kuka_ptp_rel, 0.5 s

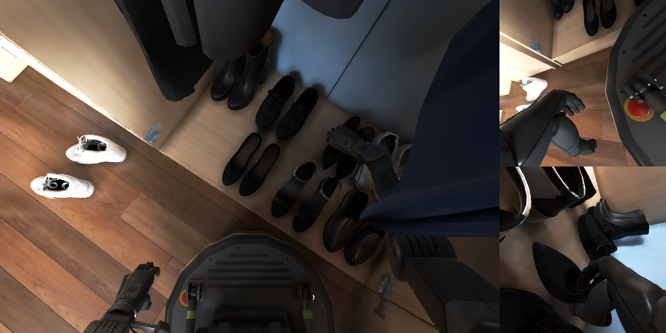R joints 43 19 -6 45 72 -29 -116, 603 -354 62, 39 -33 -86, 54 84 -8, 47, tips 16 13 124, 21 76 125, 4 74 126, -13 70 121, -28 71 109. L joints -40 12 4 122 -1 -34 8, 112 287 170, -33 12 -94, -94 1 33, 63, tips 15 -8 124, 21 -86 125, 4 -86 125, -13 -86 122, -27 -88 110. Torso joints 7. Base. Head 0 46. Camera 313 -1 869, 23 0 -97, 0 -100 0

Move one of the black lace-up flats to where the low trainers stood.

R: PTP_REL {A1 -9.62, A2 6.48, A3 1.05, A4 29.97, A5 -20.21, A6 -10.71, A7 31.57}
R: GRIP(32.4)
L: PTP_REL {A1 0.03, A2 0.01, A3 -0.01, A4 -0.01, A5 0.01, A6 -0.05, A7 0.00}
L: GRIP(63.4)
